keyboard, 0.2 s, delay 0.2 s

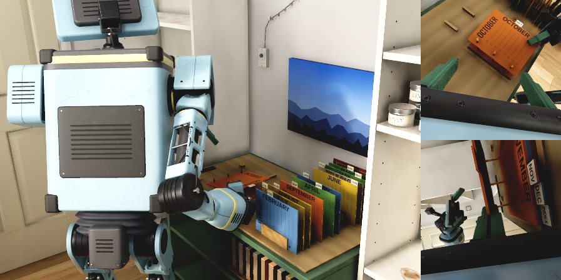R 44 736 1493, -16 12 98, 8 99 -11, 3. L -34 640 1678, 63 70 -35, -48 -1 -88, 110. Base. Camera 817, -1 34 94, 100 4 0

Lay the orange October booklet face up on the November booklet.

R> f4 w1 l1 z15
